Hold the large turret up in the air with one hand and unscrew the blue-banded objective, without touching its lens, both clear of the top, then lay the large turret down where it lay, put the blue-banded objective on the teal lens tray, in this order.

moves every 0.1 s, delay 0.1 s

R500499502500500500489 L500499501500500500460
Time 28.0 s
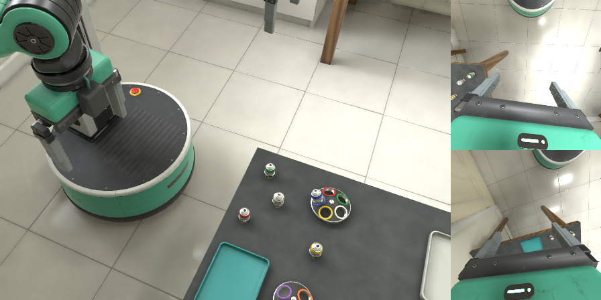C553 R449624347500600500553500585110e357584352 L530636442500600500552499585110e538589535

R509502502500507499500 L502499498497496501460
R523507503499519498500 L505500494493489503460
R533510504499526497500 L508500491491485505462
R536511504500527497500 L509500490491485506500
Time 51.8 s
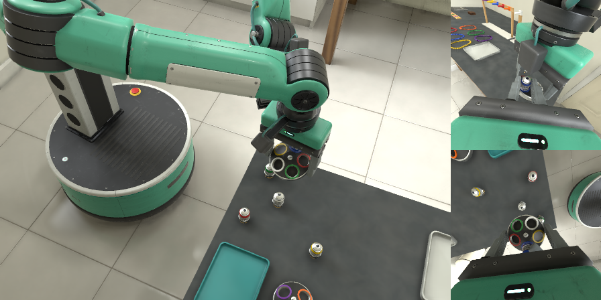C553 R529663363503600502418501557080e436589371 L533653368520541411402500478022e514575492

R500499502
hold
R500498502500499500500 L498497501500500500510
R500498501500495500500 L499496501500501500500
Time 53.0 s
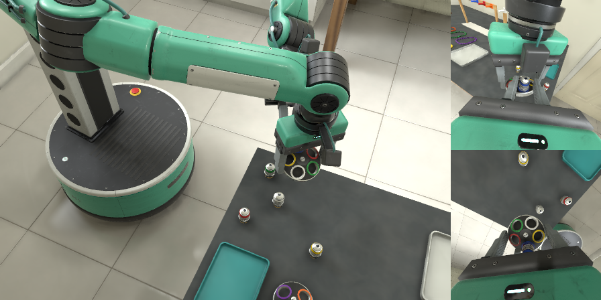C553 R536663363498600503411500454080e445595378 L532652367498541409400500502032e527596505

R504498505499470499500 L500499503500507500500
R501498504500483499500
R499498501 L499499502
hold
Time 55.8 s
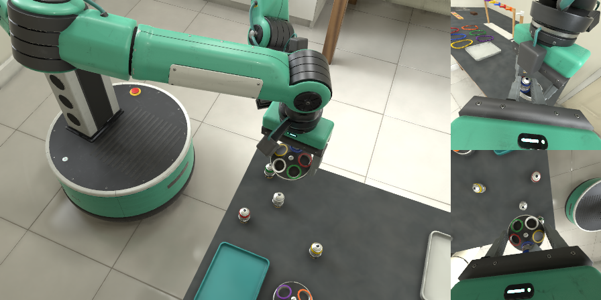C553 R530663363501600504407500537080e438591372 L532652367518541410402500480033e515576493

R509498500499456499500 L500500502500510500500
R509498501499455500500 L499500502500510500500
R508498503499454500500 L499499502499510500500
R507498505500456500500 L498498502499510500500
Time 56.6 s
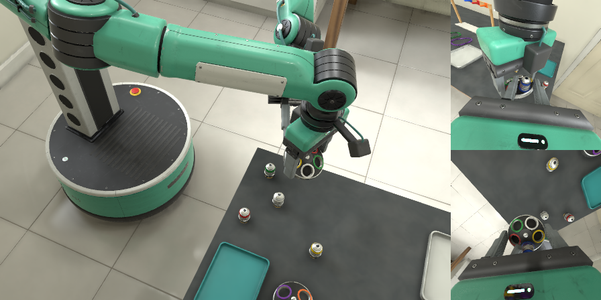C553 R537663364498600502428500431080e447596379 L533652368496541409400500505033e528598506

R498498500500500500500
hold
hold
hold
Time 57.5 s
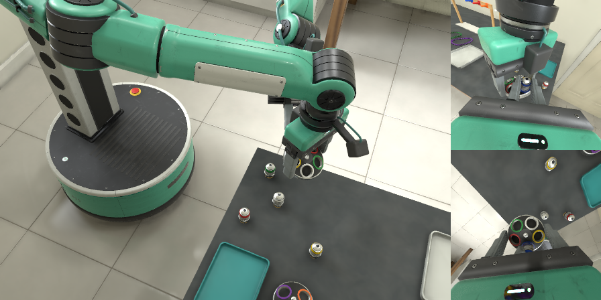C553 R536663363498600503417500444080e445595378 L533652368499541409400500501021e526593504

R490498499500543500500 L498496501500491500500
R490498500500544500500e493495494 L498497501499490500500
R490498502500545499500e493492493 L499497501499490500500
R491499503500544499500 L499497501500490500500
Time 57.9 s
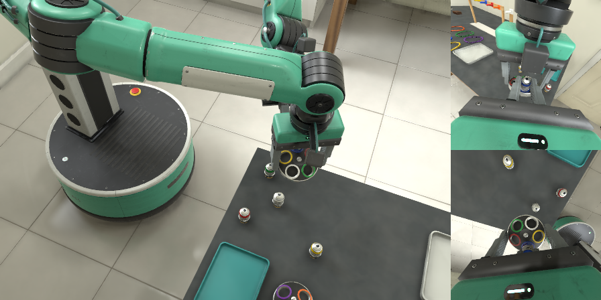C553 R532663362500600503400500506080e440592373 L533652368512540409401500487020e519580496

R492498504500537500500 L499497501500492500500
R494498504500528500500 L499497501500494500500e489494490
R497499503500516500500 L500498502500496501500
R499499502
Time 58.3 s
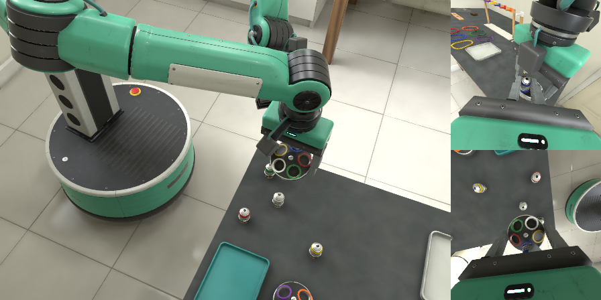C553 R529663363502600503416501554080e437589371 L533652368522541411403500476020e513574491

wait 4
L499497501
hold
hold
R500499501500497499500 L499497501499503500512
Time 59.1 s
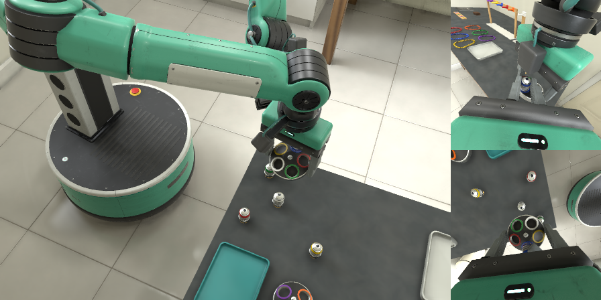C553 R529663363502600503417500555080e437589371 L533652368523541412403500475020e512573491

R501499501500490499500 L499497501499506500500
R505498500500476500500 L500499503500508500500
R508498499499462500500 L499500502500509501500
R508498499499456500500 L498500502500510501500
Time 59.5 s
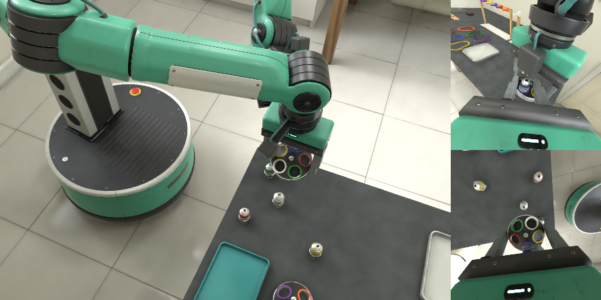C553 R531663363502600504405500531080e439592373 L533652368514541410401500484032e520580497

R508498501499454500500 L498499501500511500500
R509497503500453500500 L499498502499511500500
R508498505500454500500 L499499502499510500500
R506498505499461500500 L499499502500508500500
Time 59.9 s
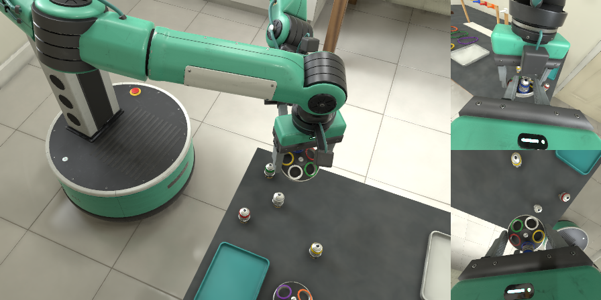C553 R535663363499600504408500461080e445595378 L533652368500541409400499500032e527596505

R504498504499470500500 L498499502500507500500
R501498503500484499500 L498498501499504500500
R499498502
R499497501500499500500
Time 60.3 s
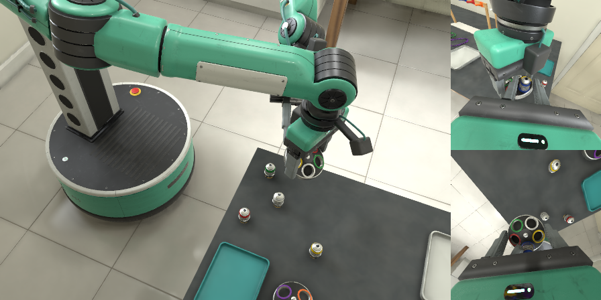C553 R537663364498600502428500431080e446596379 L533652368492540409400500508032e529602507

hold
L498499502
hold
R498498501500501500500 L499498501500500500483
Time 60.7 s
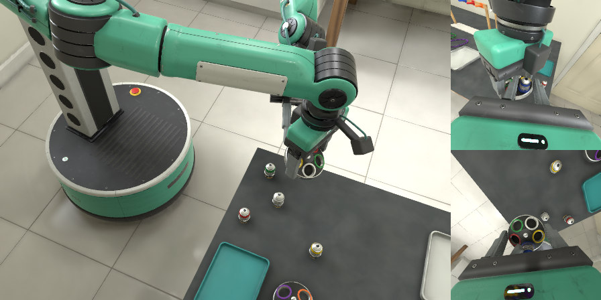C553 R537663364498600502428500430080e447596379 L533652368492540409400500508032e529602507

R497498501500507500500 L499498501500499500500
R496498500500515500500 L499498501500497500500
R494498498500528500500 L498497501500493500500
R492498498500540500500 L499497501500491500500
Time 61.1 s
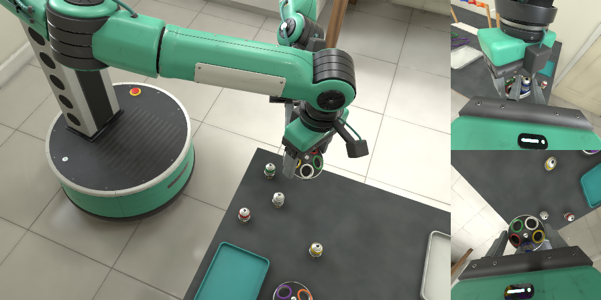C553 R536663363498600503417500444080e445595378 L533652368495540409400499505021e528597505

R490498499500545499500 L498497501500491500500
R490498500500545499500e490494492 L498497501500490500500
R490498502500545500500e491493494 L499496501500490500500
R490498504500544500500e492495494 L499497501500490500500
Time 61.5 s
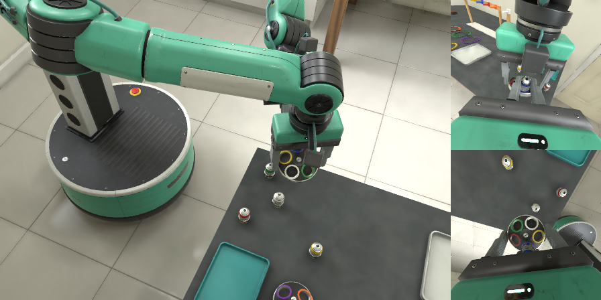C553 R532663362501600503400501508080e439592373 L533652368509541409401500490021e520581498

R492499504500538500500e495497496 L500497501499491500500
R495499504500530500500e497498499 L500497501499493500500
R497499503500516500500e501500501
hold
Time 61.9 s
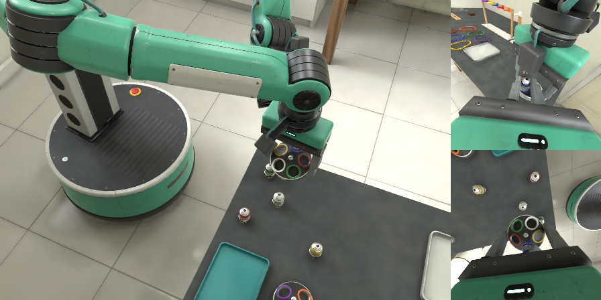C553 R529663363503600502418501557080e436589371 L533652368520540411402500478021e514575492

R500498502500501500500
hold
hold
R500499501500494500500 L499498501500501500512
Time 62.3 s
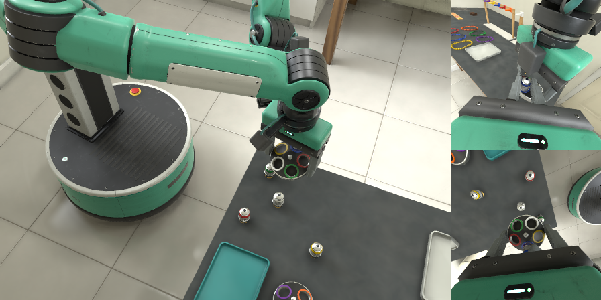C553 R529663363502600502419501558080e436589371 L533652368520541411402500478021e514574492

R502499500500487500500 L499498501500503500500
R505499500500474500500 L499499502500506501500
R507498499500461500500 L499500502499509501500
R508498500499455500500 L499500502499510500500
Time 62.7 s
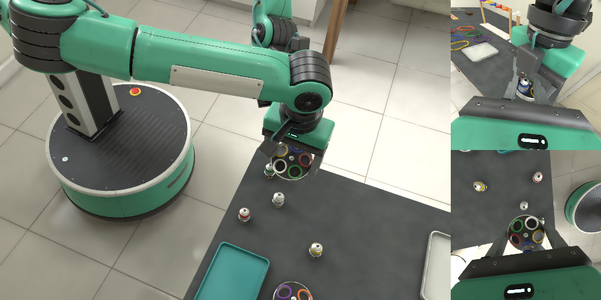C553 R531663363501600504405500531080e439592373 L533651367514541410401499485033e519580497

R509498501499454499500 L499500502500510500500
R508497502500453499500 L498499502500510500500
R507498504500455500500 L498499502499510500500
R506498505499461500500 L499498502499509500500
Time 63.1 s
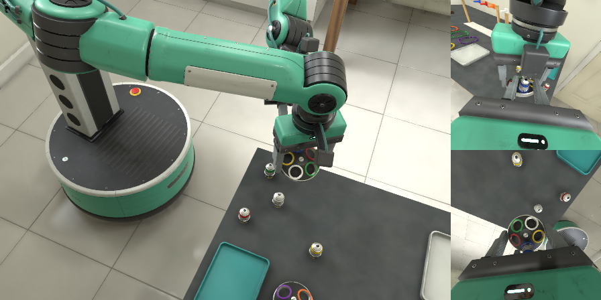C553 R535663363499600504408500461080e445595377 L532652367500541409400500500033e527595505

R505498505499469500500 L500499502500507500500
R502498503500484500500
R499498502500495500500 L498498501
hold
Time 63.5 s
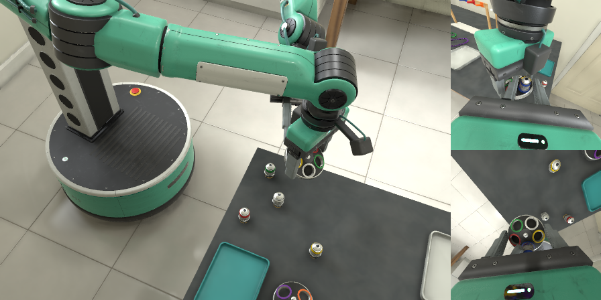C553 R537663364497600503428500430080e447596379 L533652368492541409400500508033e529602507

hold
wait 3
L498499501
hold
L499499501
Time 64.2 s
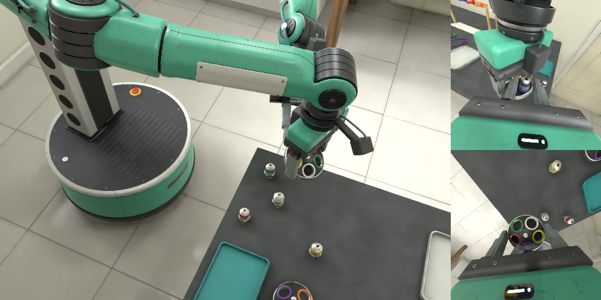C553 R537663364498600502428500430080e447596379 L532652368492541409400499508033e529603507

hold
hold
R498498501500507500500 L499498501500499500483
R496498500500516500500 L499498501500497500500
R494498498500528500500 L498497501499494500500
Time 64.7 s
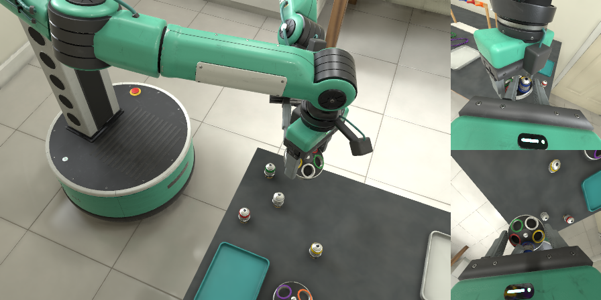C553 R537663364498600503423500436080e446596378 L533652367494541409400499507021e528601506

R492497498500539500500 L498497501499491500500
R490498499500545499500e492495492 L498496501500490500500
R489498500500546499500e491492492 L498496501500490500500
R490498502500546500500 L499497501500490500500
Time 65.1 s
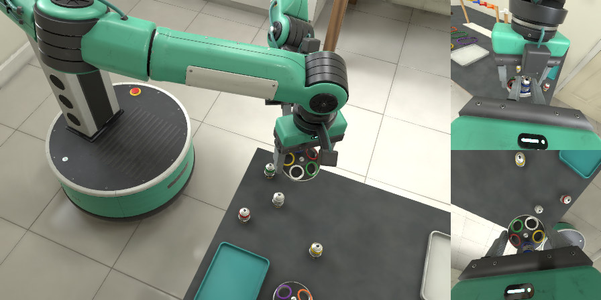C553 R533663362500600503400501491080e441592374 L533652367506540409400500493021e522585499

R491499504500544500500 L500498502500491500500
R493499504500537500500 L499497501500492500500
R495498504500529500500 L499497501500493500500
R496498503500517500500 L499497501e494498494
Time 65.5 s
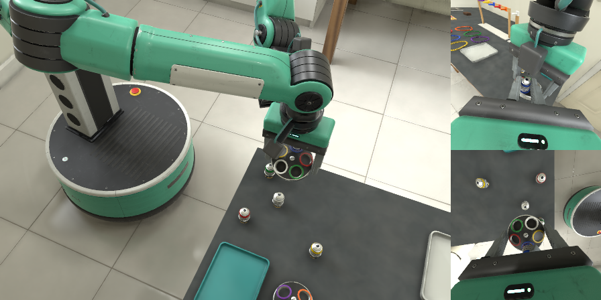C553 R530663363502600502413501550080e437590371 L533652368518541410402500480021e514574492

Le502505501
R501499502 L500498502
hold
L498498502500500500512
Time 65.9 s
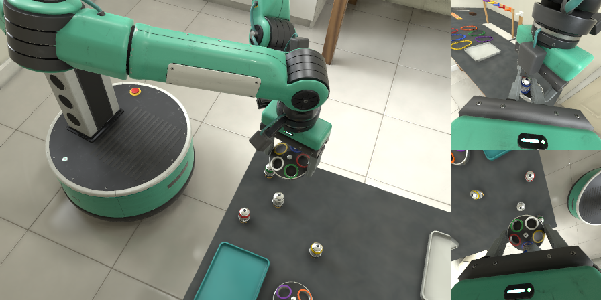C553 R530663364502600502418500558080e436589371 L533652368520541411402500478021e514575492

R500498501500495499500 L498497501
R501498500500487500500 L498498501499502501500
R504498499500474500500 L499499502499506501500
R508499499500462500500 L499499502500509500500
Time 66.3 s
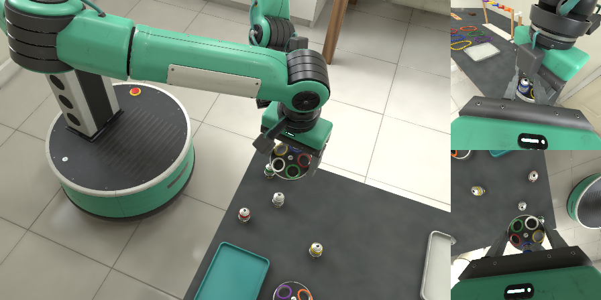C553 R530663363502600503411500545080e438591372 L532652367517540410402499481033e517577494

R509498500499456500500 L499499502500510500500
R508497501499453500500 L499499501500511500500
R508498503500453500500 L499499502500511500500
R508499505500454500500 L499499502499510500500
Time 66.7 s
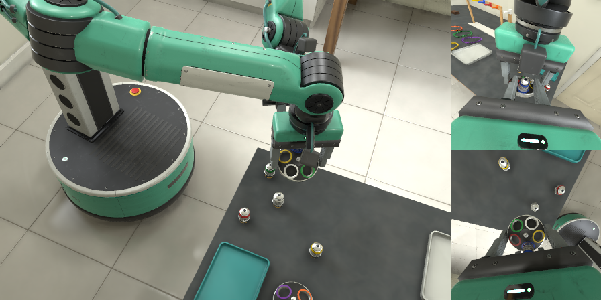C553 R534663362499600504402500478080e444594376 L532652367503541409400500496033e526591503

R506498505499461499500 L499499502499508500500
R504497504499470499500 L499499502500507500500
R501498503500483500500 L498498501
hold
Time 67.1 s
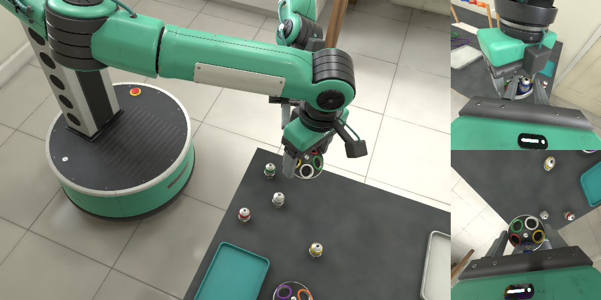C553 R537663364498600502427500432080e447596379 L533652367492541409400500508033e529603507

R499498501 L498498501499500500500
hold
R498498501500501500500 L498498501500500500483
R497498501500507500500 L498498501500499500500
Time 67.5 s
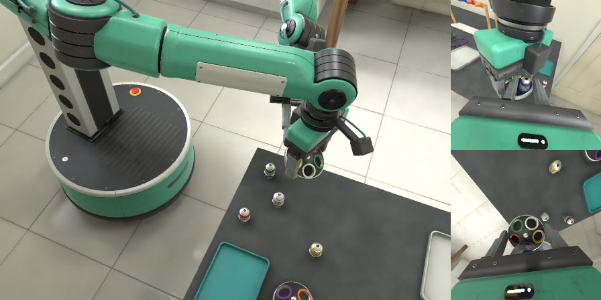C553 R537663364498600503428500430080e447596379 L533652368492540409400500508033e529603507

R496498500500515500500 L498498501500497500500
R494497499500528500500 L498497501500494500500
R492497498500540500500 L498497501500491500500
R490498499500545500500 L498497501500490500500
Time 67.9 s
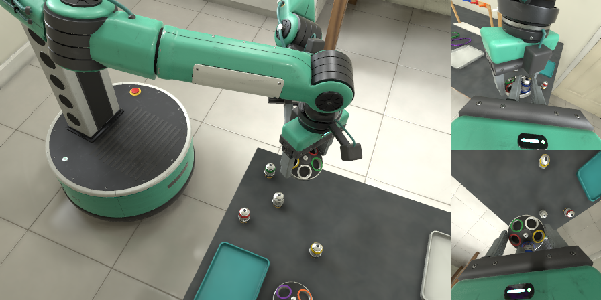C553 R535663363499600503409500458080e444595376 L533652368499541409400500501020e526593504

R490498500500545500500e491494494 L498497500500490500500
R491498502500545500500e493493495 L499497501500490500500
R491498504500544500500 L499497501500490500500
R492499505500538500500 L499498501499492500500
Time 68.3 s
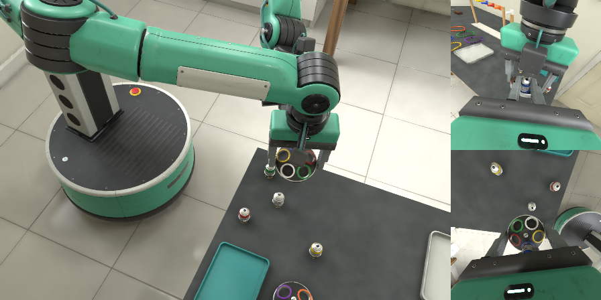C553 R531663363501600503403500525080e438591372 L533652368513541410401500486020e517577494

R494498505500529499500 L499497501499494500500
R498499504500516500500 L500498502500496500500
R499499502500505500500
L499498501
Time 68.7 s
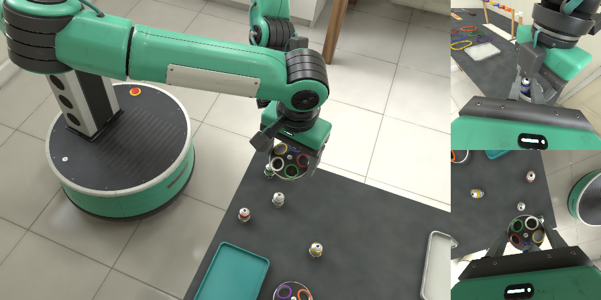C553 R529663364503600503419501558080e436590371 L533652368520541411402500478020e512573491

hold
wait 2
L499497502
hold
hold
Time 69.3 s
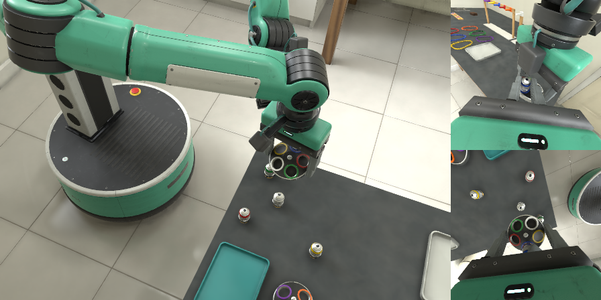C553 R529663363503600503418501558080e436590371 L533652368520541411402500478020e512573491

R501499501500495500500 L499497502499501501512e510511507
R502499500500487500500 L499497502499503501500e515516511
R505499500499474500500 L499498502500506500500e519522514
R507498499499462500500 L498499501500509500500
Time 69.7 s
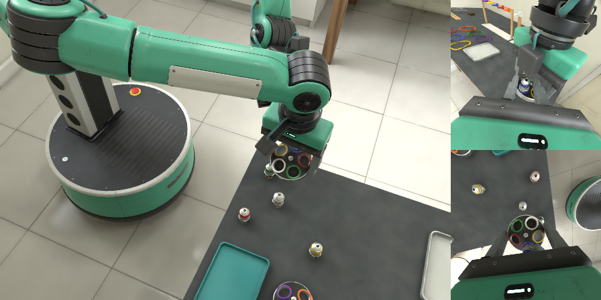C553 R531663363502600503408500539080e438591372 L533651368516541410402500483032e517577495

R508497500500456500500 L499500502499510500500
R509498501500454500500 L499500502499510500500
R509498502500453499500 L499499502500511500500
R508498504499454500500 L499499502500511500500
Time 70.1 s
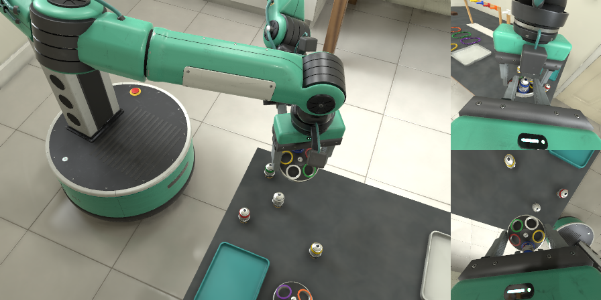C553 R535663363499600504405500470080e443595376 L532652367501541409400500498032e526591503

R506497505499461500500 L499499502500509500500
R504498505500470500500 L499498502499506500500
R501498503500484499500 L498498501499503500500
R499498502500495499500
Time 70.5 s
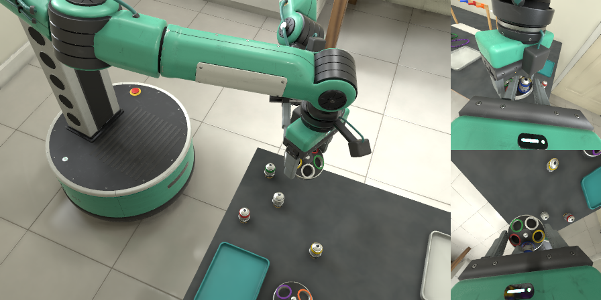C553 R537663364498600503428500431080e447596379 L533652368493540409400500508032e529602507

R498497501500499500500 L498498501
hold
hold
hold
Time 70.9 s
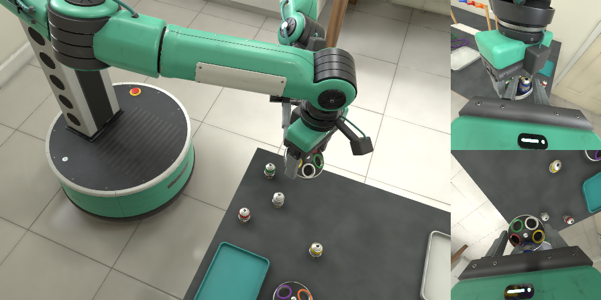C553 R537663364498600503428500430080e447596379 L533652368493540409400500508032e529602507

hold
L498499501
hold
hold
L499499501
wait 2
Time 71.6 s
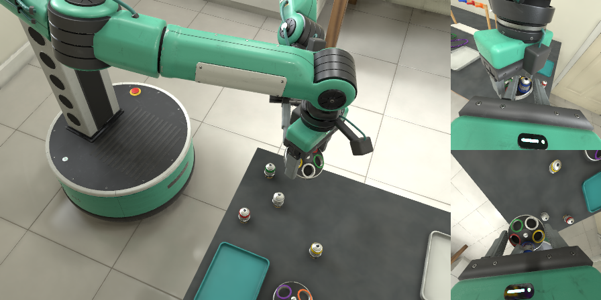C553 R537663364498600503428500430080e447596379 L532652367493540409400500508032e529602507

R498498501500507500500 L499498501500499500483
R496498500500516500500 L499498501500497500500
R493498498500528500500 L498497501500494500500
R492498497500539500500 L498497501500491500500
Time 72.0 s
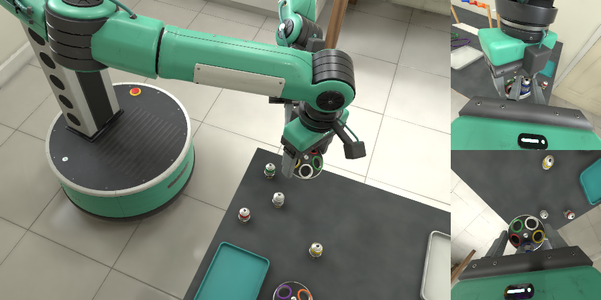C553 R536663363498600503413500450080e445595377 L533652367497540409400500503020e527597505

R490498498500544500500e493496494 L498497501500490500500
R490498500500546500500e492493494 L498497501500490500500
R490498502500546500500 L499497502500490500500e479470478
R491498504500544500500 L499497502500491501500
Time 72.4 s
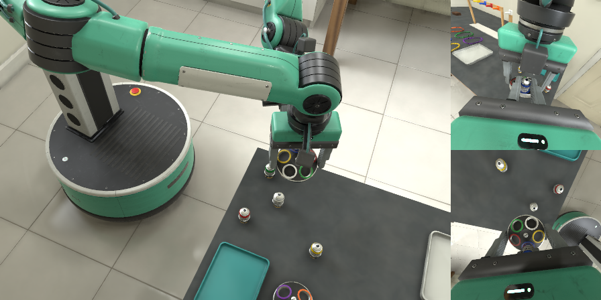C553 R532663362501600504401500517080e439592373 L533652367511540409401500488020e520581497

R493498504500538500500 L499497501500492501500
R495499504500529500500 L499498502500493500500
R497499503500517500500
hold
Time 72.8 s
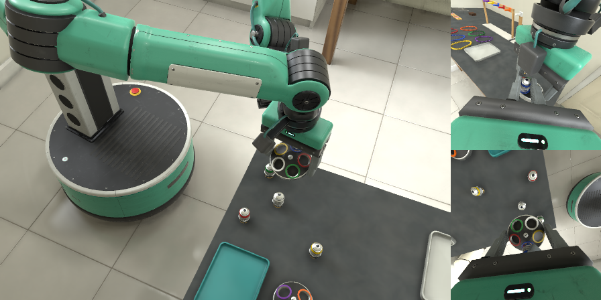C553 R529663364503600503418501557080e436590371 L533652368520541411402500478020e513574492

hold
hold
R500498501500495500500 L498497501500501500512
R502498500500487500500 L498497501500503500500
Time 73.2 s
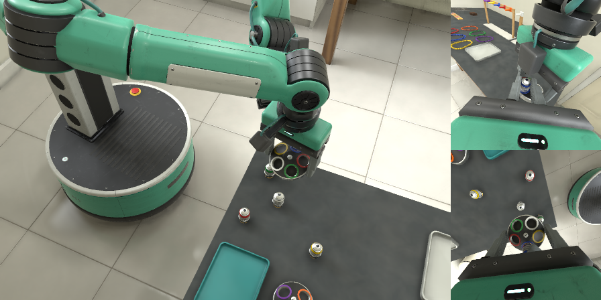C553 R529663363502600503417500556080e436590371 L533652367519541411402500479032e513574492

R505498499499473500500 L499498502499506501500
R507498499499461500500 L499500502499509501500
R509498500500456500500 L500500502500510500500
R509498501500454500500 L499499501500510500500
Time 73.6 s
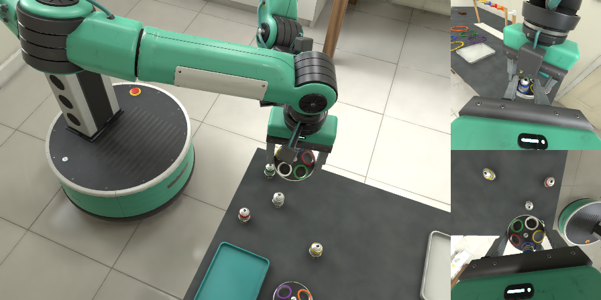C553 R533663362500600504400500505080e441593374 L533652367509541409400500490032e521583499

R508498503499453499500 L498498501500510500500
R507498504499454499500 L499498502500510500500
R506498505500461500500 L499498503499509500500
R505498505500471500500 L499499503499507500500
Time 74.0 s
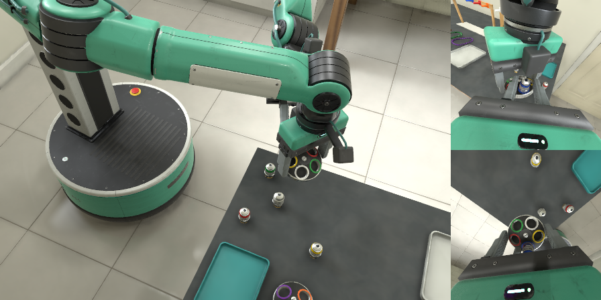C553 R536663363498600503419500442080e446596378 L532652367495541409400500505032e528599506

R502498503499484500500
R499498502500495500500
hold
R498498501500500500500
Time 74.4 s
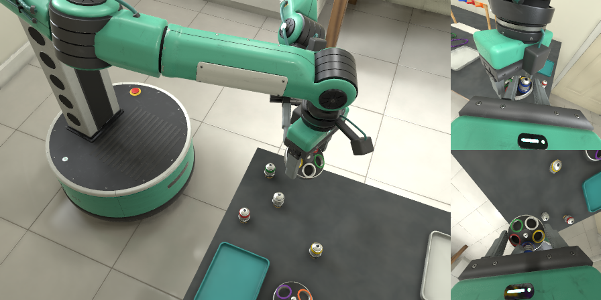C553 R537663364498600503428500430080e447596379 L532652368492541409400500508032e529603507

R498498501500501500500 L499498501500500500483
R498498500500507500500 L499498501500499500500
R497498499500515500500 L499498501500497500500
R494498499500528500500 L498498501500494500500
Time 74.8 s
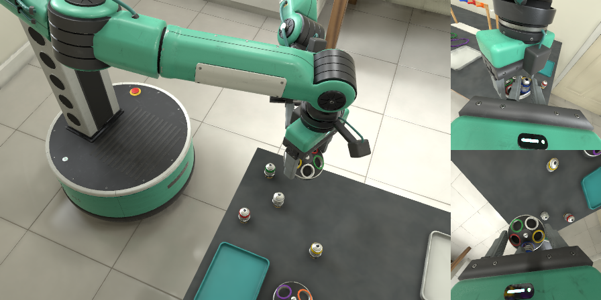C553 R537663363498600503421500439080e446596379 L533652367494541409400500506020e528601506

R491497498500540500500 L498497501500491500500
R490497499500545500500 L498497500499490500500
R490498500500545500500e492494494 L498497500500490500500
R490498503500545500500 L499498501500490500500
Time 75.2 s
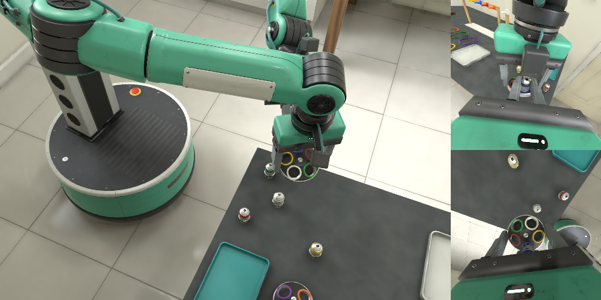C553 R533663362500600504400500499080e441593374 L533652367507541409400500492020e522584499

R491497504500545500500 L499497501500490500500
R492498505500538499500 L499498501500491500500e482485483
R494498505500529499500 L500498501500494500500
R498499505500516500500 L500499502500497501500
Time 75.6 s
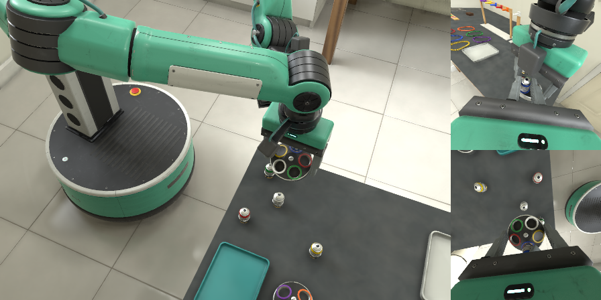C553 R529663363503600502416501555080e436590371 L533652368519541411402500479020e514575492

L500498501
R500498502 L500498501499499500500
hold
hold
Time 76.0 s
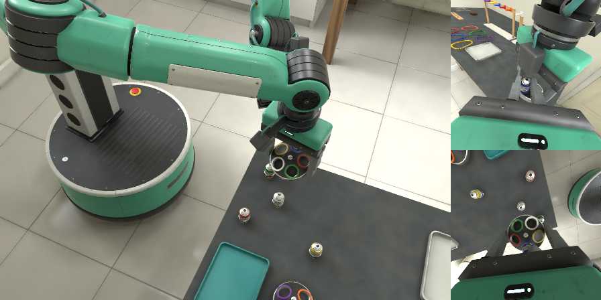C553 R530663363503600502418501558080e436590371 L533652368520541411403500478020e513574492

R500498501500495500500 L499498501500502500512
R502498501500487500500 L499498501500503500500
R505499500500474500500 L499499501499506501500
R507498498500462500500 L498499501499509501500
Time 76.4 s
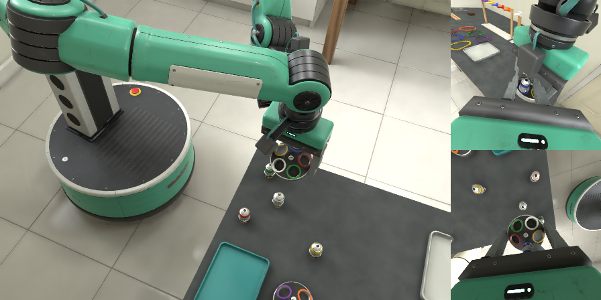C553 R531663363502600503408500539080e438591372 L533651367515540410401500483032e517577494

R508498499499456500500 L499500502500510500500
R509497501499454500500 L499499502500510500500
R508498503500453500500 L498499502500510500500
R508498505500454500500 L499498502499510500500
